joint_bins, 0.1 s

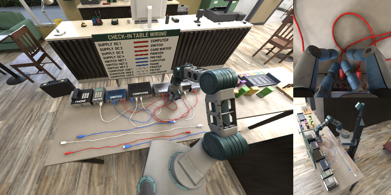R joints 41 -70 41 87 -1 57 -40, 554 104 34, -8 -4 -100, 34 94 -6, 16, tips 0 -27 158, 27 0 158, 0 9 157, -20 0 158. Torso joints 579. Base. Head 16 54. Camera 10 183 721, 57 16 -81, 28 -96 0

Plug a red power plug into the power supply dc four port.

134 120 124 136 130 115 128 29 128 128 128 128 128 128 128 129 129 129 128 128 128 128 128 128 128 128
